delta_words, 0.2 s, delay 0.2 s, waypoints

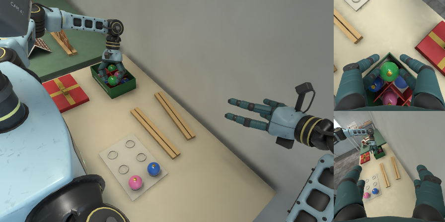R 244 388 361, -45 46 77, 89 30 34, 112, tips 19 -66 131, 19 66 131, -19 66 131, -19 -66 131. L -204 647 746, -6 88 -48, -99 -1 11, 42, tips 19 29 131, 19 -28 131, -19 -29 131, -19 29 131. Base. Camera 743, 6 75 66, 100 -7 0

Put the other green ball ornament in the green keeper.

R right 0 L down 28 ccw 1 tipright 1 close 1i500500500m500508499r500490498 B500500500
